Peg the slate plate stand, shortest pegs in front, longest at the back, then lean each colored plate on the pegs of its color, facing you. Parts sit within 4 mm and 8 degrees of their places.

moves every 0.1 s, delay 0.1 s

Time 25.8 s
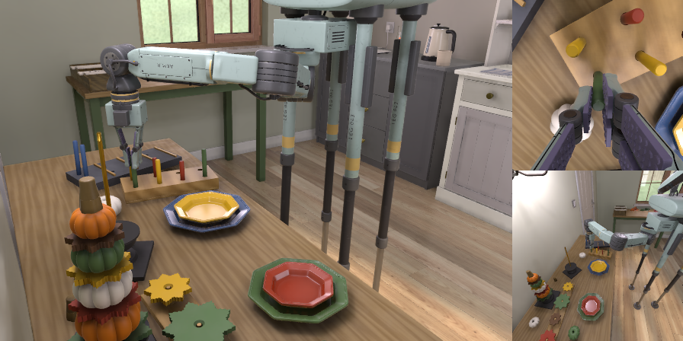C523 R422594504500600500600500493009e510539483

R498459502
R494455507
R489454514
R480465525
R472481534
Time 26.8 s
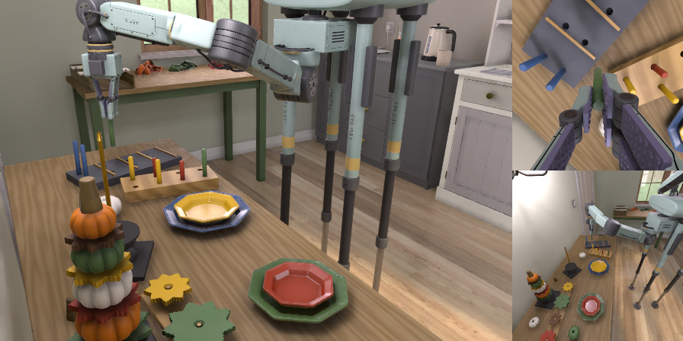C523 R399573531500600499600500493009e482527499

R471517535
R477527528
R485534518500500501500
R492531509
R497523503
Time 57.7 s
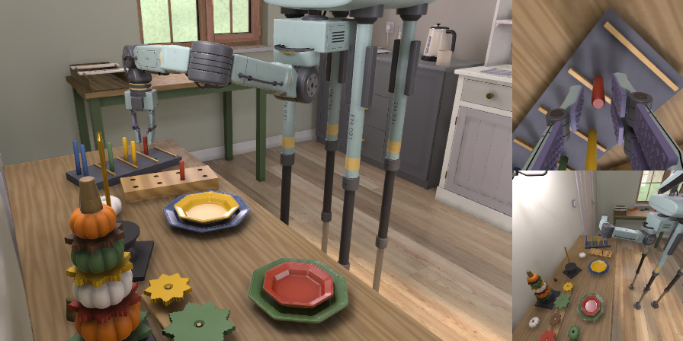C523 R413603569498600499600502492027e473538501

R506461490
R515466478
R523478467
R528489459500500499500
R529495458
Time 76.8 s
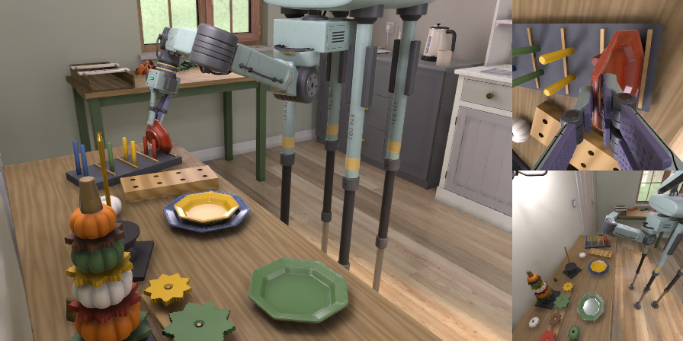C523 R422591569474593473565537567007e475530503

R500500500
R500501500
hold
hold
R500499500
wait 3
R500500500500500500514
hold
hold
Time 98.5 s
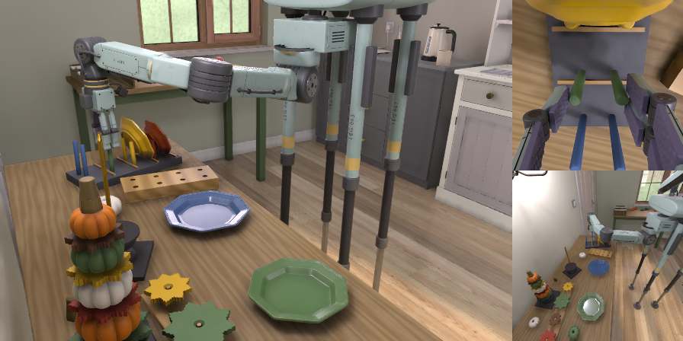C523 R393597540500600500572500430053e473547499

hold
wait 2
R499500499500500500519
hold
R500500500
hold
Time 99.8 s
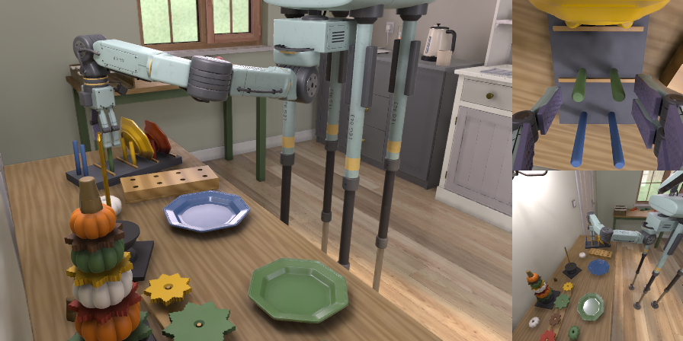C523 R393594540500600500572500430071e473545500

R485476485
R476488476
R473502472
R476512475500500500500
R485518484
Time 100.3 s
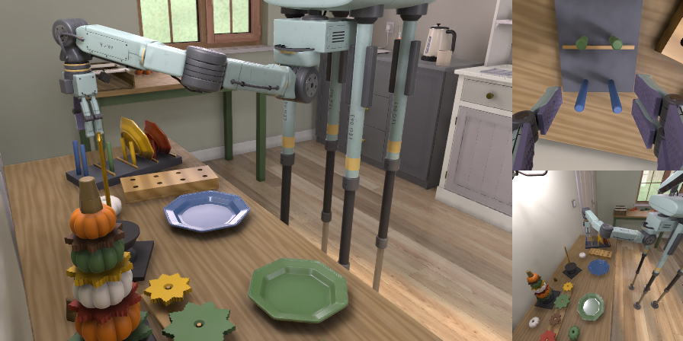C523 R382586529500600500572500430070e467542506

R493519492
R498515499500500501484
R500509501
R500504500500500500479
R499501499
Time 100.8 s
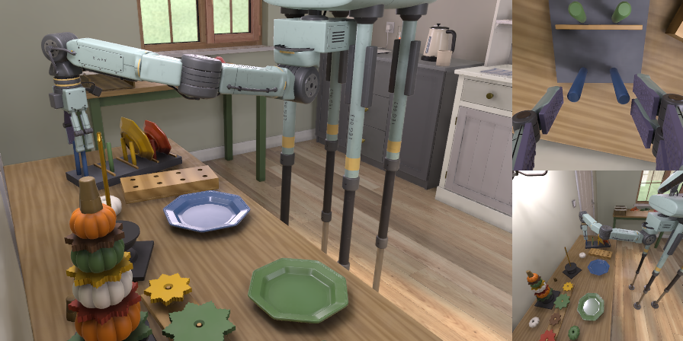C523 R379593526500600500572500430062e466546505

R499501499
R499501499
hold
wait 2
R500501500500500500514
hold
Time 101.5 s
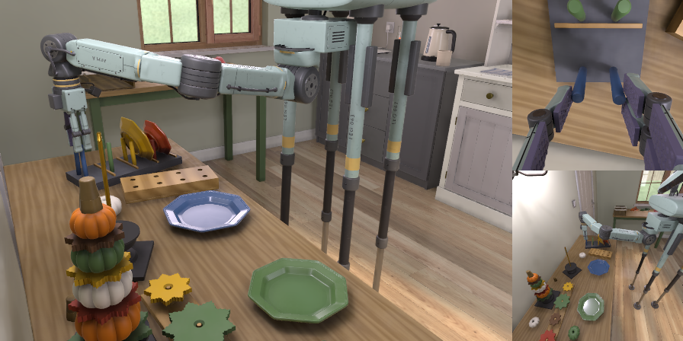C523 R379593526500600500572500430050e466546506

hold
hold
hold
hold
R499494500
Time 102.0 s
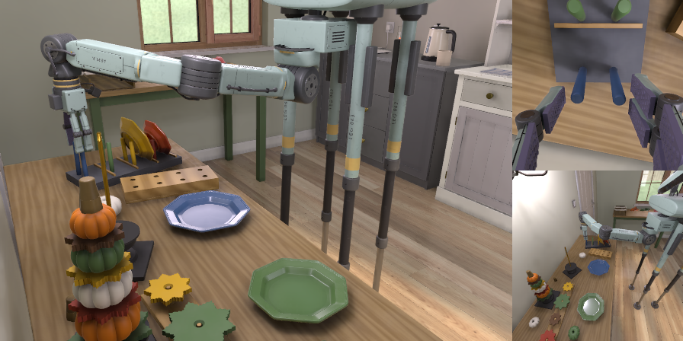C523 R379594526500600500572500430064e466546505

R500483500
R505473496499500500500
R514468489498501499500
R525472479496501497460
R536484471495501495460
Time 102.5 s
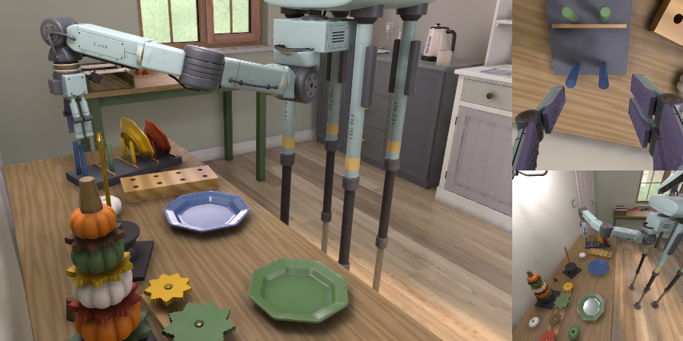C523 R384581521502600497571497430063e470539504

R542495466494501494460
R543502465494502494464e535485480
R544505465494502494500e537485481
R544507465494501494500e537491482
R542508466494501494500
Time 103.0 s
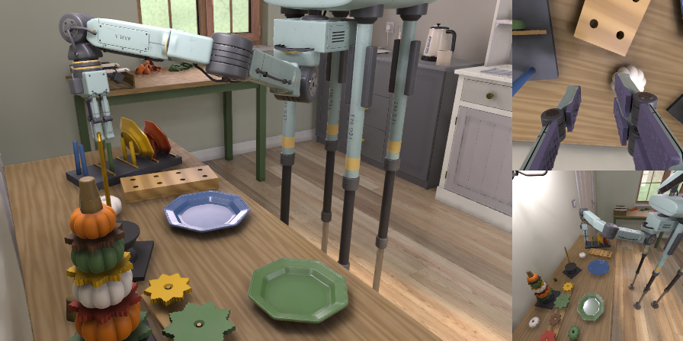C523 R405581505510599487568483429029e484533495

R541508466494501494500
R543507466494501494500
R543507465494502495500
R542508466494502495500
R543508465494501494500
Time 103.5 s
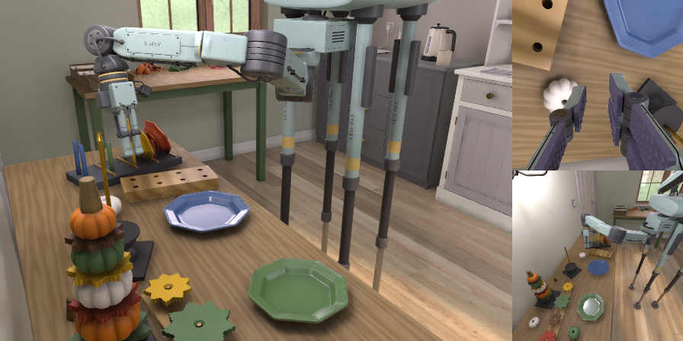C523 R430585484519595474564468430022e507531486

R542508467494501494500
R542508466494501494500
R542508466494501494500
R543507465494501494500
R542507466494501494500
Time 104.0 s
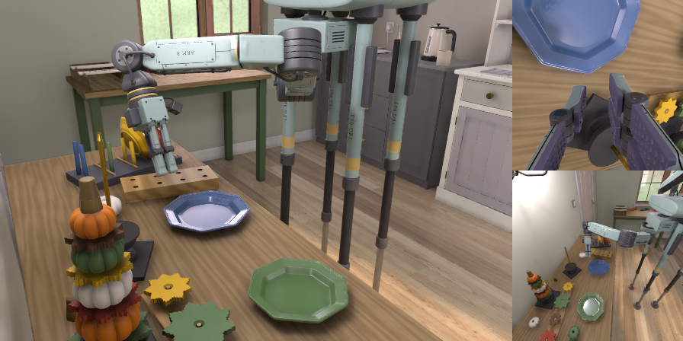C523 R452590466528589464558454433022e525530484

R543507465494501494500
R542507466494502494500
R542508466494502494500
R542508466494501495500e530507501
R541509467494501495500e529510501
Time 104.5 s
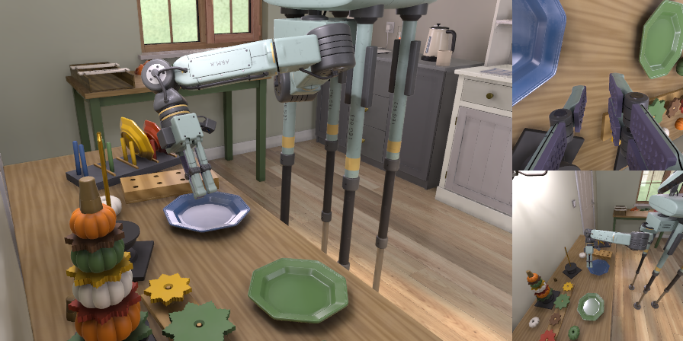C523 R473593449535582455552442437022e539528485

R541511467494501495500e527507503
R540513468494501495500e522504504
R538515469495501495500
R534518471495501495500
R528520476
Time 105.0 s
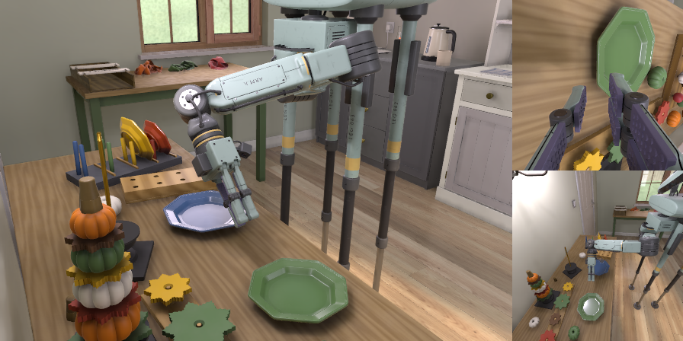C523 R494600432542573446545432442022e552532487

R518519483498501498500
R509513491
R503506497499500500500
hold
hold
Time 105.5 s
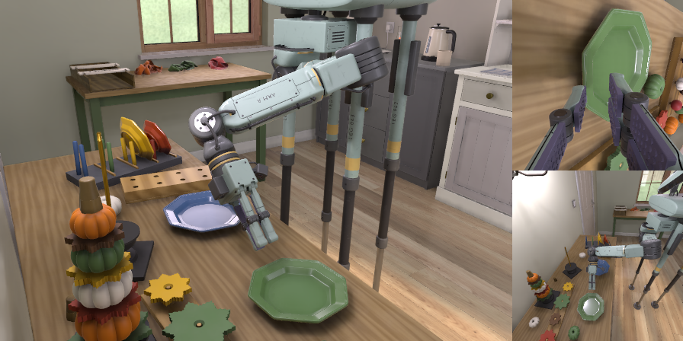C523 R501607426543571444543429444022e556535487

hold
R500508499
R501516498
R503518496
R505516494e504511498
R506512492e503511498
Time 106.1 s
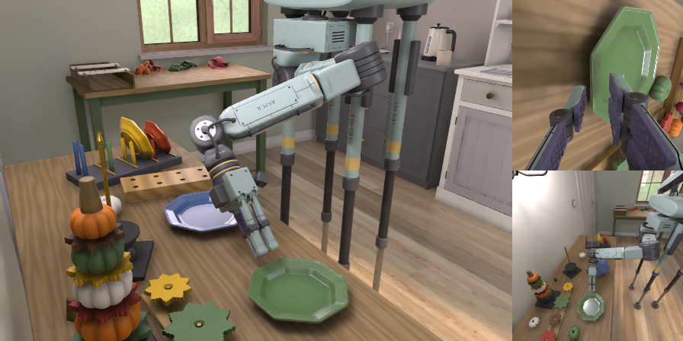C523 R502613424543571444543429444022e556539486

R507509492
R506507492
R505505493
R505504494
R505504494
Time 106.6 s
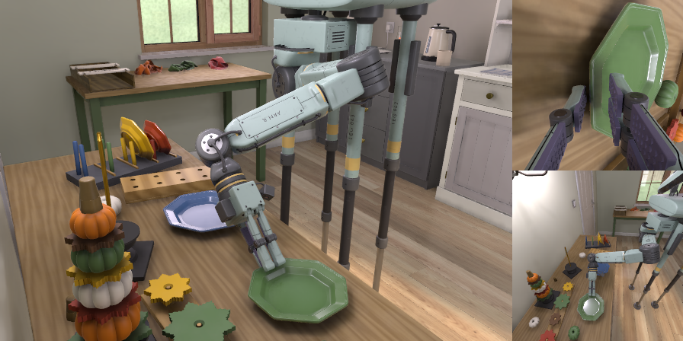C523 R505617421543571444543429444022e557541485

hold
R501501498
R500500500
R500500500500500500478
hold
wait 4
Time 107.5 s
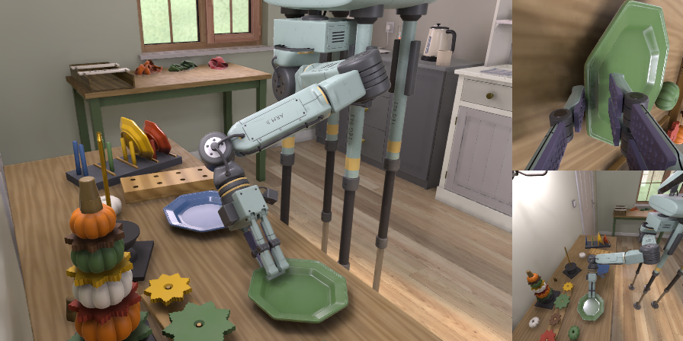C523 R506618419543571444543429444022e558542485

R500500500
hold
hold
hold
hold
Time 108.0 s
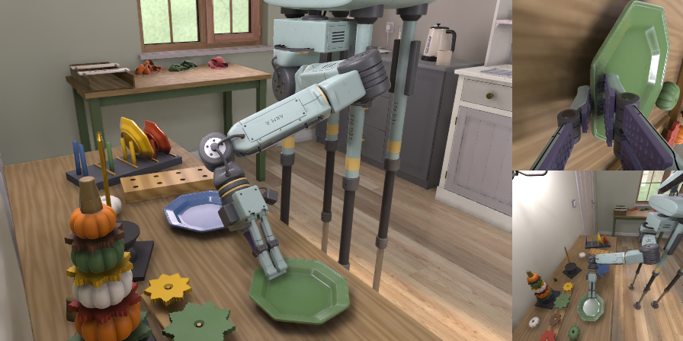C523 R506618419543571444543429444011e558542485

hold
hold
hold
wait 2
R500501501
hold
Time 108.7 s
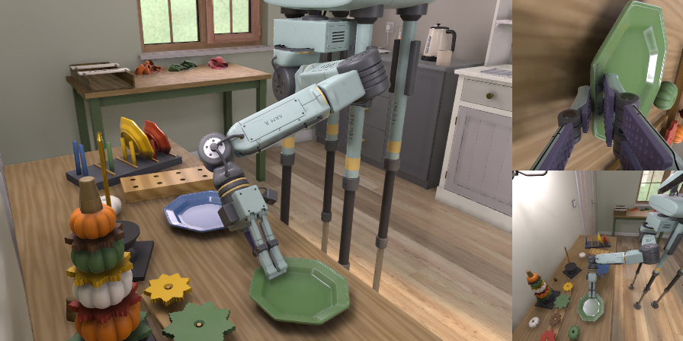C523 R506618419543570443542428445011e557542485

hold
hold
R500491500
R500480501
R498468503
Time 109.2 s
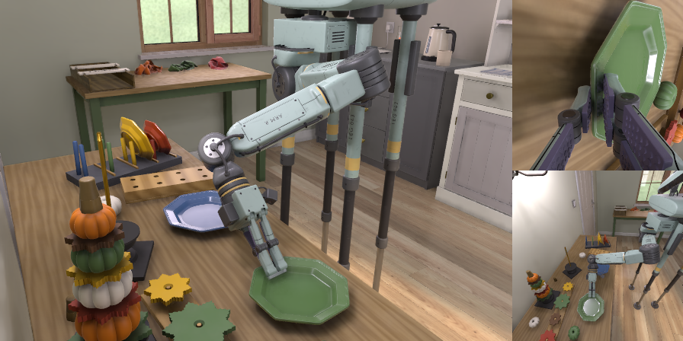C523 R506615419544570443542428445010e558539486

R495462506e504481507
R489456511501498503500e502481507
R485450516500496505500
R479450523499494506500
R475454528498492507500
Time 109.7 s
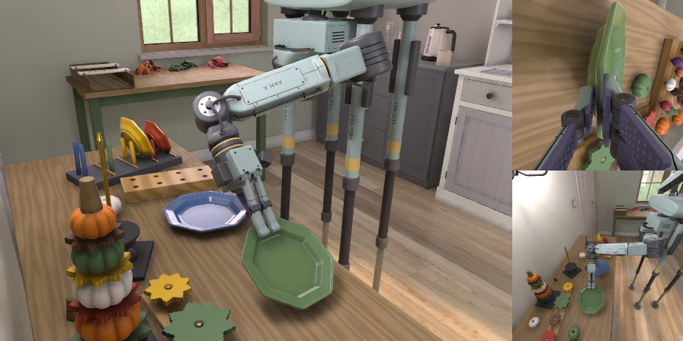C523 R501594425541574447549433445006e558529490

R470461532497490508500
R467467534497489510500
R465472536497489511500
R465477537498488511500
R464481539498487512500e479497496
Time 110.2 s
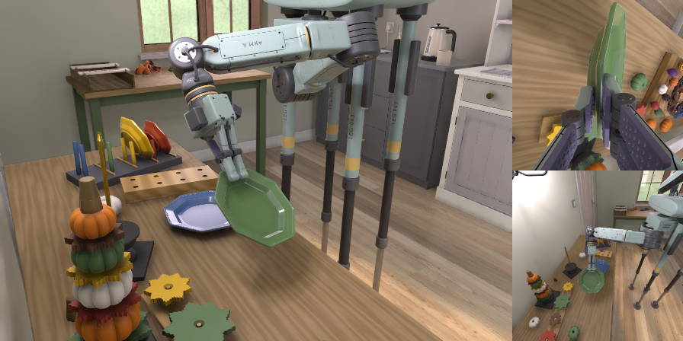C523 R485578443536581453570443457006e549522490

R462483540498487512500
R463485540498487512500
R463485540498486512500
R462485540498486512500
R462485540498486511500
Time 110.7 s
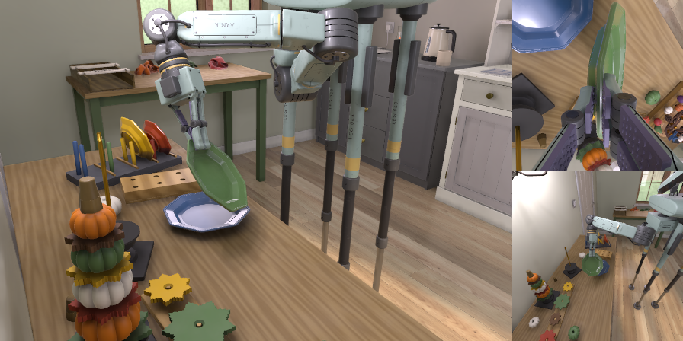C523 R465570464527588461590462477006e537520489

R462486540499485511500
R462486540500485511500
R462485540500486511500
R463485539500486510500
R462485541501485511500
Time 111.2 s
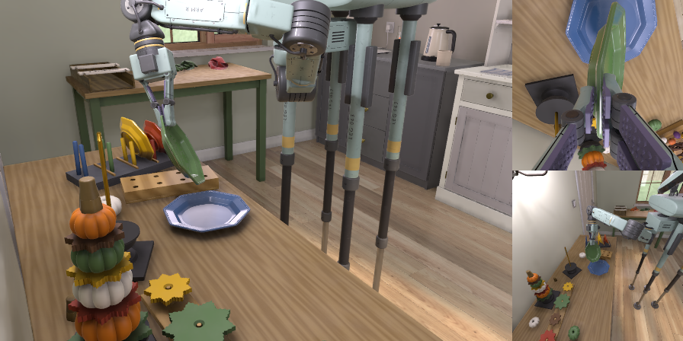C523 R445564485518593469598482503006e521517491

R462486540501485510500
R463486539502485510500
R462486541502485510500e465501508
R463486541503485510500e463507507
R463487540503484509500
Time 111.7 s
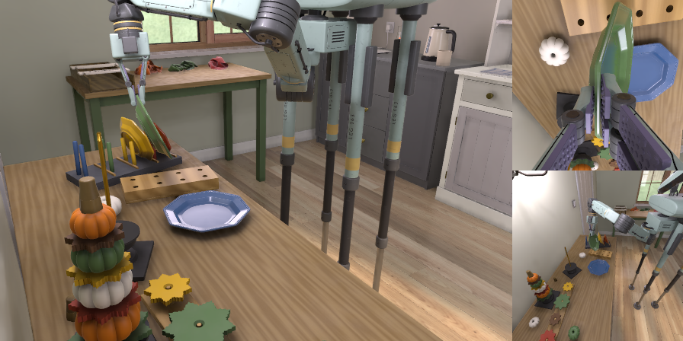C523 R425557507507597477595500530006e503516495

R464487539504484509500
R464487540503485509500
R465489539503485509500e466506514
R466493538504485509500e466511512
R467499537504486508500e472506514
